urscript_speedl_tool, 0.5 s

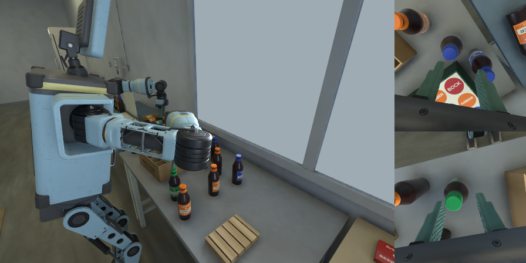R -136 485 708, -14 98 -11, -61 0 79, 47. L -270 448 1276, -9 100 2, 21 -1 98, 47. Base. Camera 1444, -1 42 91, 100 3 0

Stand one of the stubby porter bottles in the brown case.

speedl(in_tool([-0.002, -0.015, 0.004, 0.00, 0.00, 0.00]), a=5) # right
rq_move(147) # right
speedl(in_tool([0.000, 0.000, 0.000, 0.00, 0.00, 0.00]), a=5) # left
rq_move(146) # left
set_base([0.000, 0.000, 0.000])
